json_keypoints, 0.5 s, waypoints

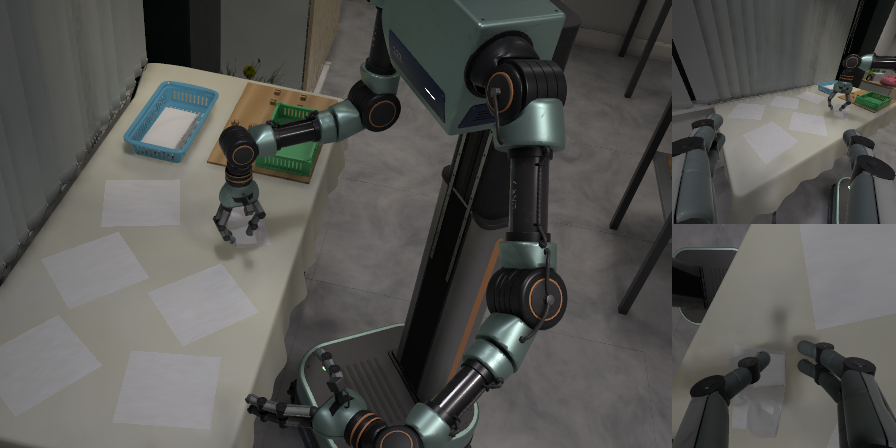R 400 -172 817, -1 10 -100, 100 6 0, 29, tips 0 -24 146, 12 23 146, -12 23 146. L 491 380 1027, 38 -89 -23, -92 -40 1, 126, tips 0 75 145, 12 -74 147, -12 -74 147. Base. Camera 801 1038 2064, -34 -64 -68, -92 38 11
{"right": {"points": [400.4, -183.6, 936.0, 375.0, -173.0, 816.6, 424.2, -170.3, 816.6], "thumb": [0.0, -23.8, 145.6], "index": [11.5, 22.6, 146.3], "middle": [-11.5, 22.5, 146.4]}, "left": {"points": [444.8, 487.4, 1055.1, 423.9, 351.2, 1027.4, 557.9, 409.2, 1026.4], "thumb": [0.0, 75.1, 145.4], "index": [11.5, -74.1, 146.5], "middle": [-11.5, -74.1, 146.5]}, "base": [0.0, 0.0, 0.000]}

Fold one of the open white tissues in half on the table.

{"right": {"points": [393.5, -186.8, 933.9, 373.8, -176.7, 814.3, 413.4, -177.4, 814.3], "thumb": [0.0, -18.8, 145.6], "index": [11.5, 18.6, 146.3], "middle": [-11.5, 17.5, 146.4]}, "left": {"points": [444.1, 488.8, 1054.7, 423.2, 352.7, 1027.2, 557.3, 410.6, 1026.3]}}
